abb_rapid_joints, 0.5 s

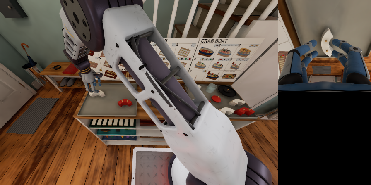R joints -49 48 78 -5 52 -126, 743 500 78, 7 -1 -100, -100 4 -7, 40, tips 18 -28 147, 18 28 146, -18 28 146, -18 -28 147. Torso joints 404. Base. Camera 292 192 552, 66 1 -76, 2 -100 0
MoveAbsJ [-48.8,47.9,78.2,-4.6,51.8,-126.1], vmax, fine, tool0;
g_MoveTo 39.8;
Set_thumb [17.9,-27.7,146.6];
Set_index [18.4,28.1,146.3];
Set_middle [-18.4,28.2,146.3];
Set_ring [-18.4,-28.3,147.0];
Set_torso [403.8];
Set_base [0.0,0.0,0.0];

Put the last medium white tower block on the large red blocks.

MoveAbsJ [-49.3,49.2,76.8,-4.6,51.2,-128.7], vmax, fine, tool0;
g_MoveTo 39.9;
Set_thumb [17.9,-27.4,146.5];
Set_index [18.4,27.6,147.0];
Set_middle [-18.4,27.7,146.2];
Set_ring [-18.4,-28.2,147.0];
Set_base [0.0,-0.1,0.0];
